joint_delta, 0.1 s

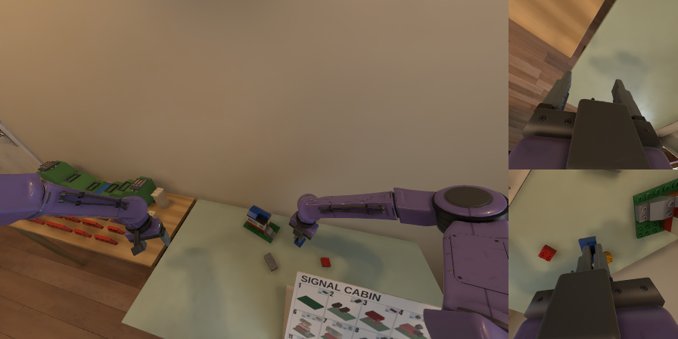R joints 103 47 47 106 -73 -65 -58, 463 -234 90, 1 0 -100, 76 65 1, 9. L joints 134 22 2 106 -24 -36 29, 475 324 142, 0 0 -100, 9 -100 0, 73. Torso joints 823. Base. Camera 134 -10 767, 75 -8 -65, -11 -99 0

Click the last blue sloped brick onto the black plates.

R563450510482597456738492 L498500500499499501500500 T501 B500500500
